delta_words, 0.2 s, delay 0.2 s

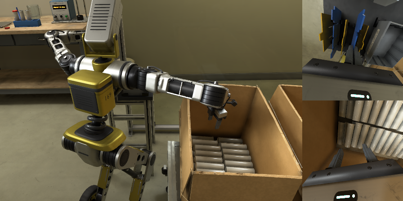R 304 798 1077, -5 98 19, 35 19 -92, 59. L -299 608 1445, 0 100 1, 100 0 -4, 2. Base. Camera 1483, -2 51 86, 100 4 0

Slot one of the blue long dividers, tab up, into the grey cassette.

R left 10 down 99 away 49 tipnear 5 cw 23 tipleft 5 close 7 L right 38 up 76 near 2 tipaway 0 close 2 B500500500
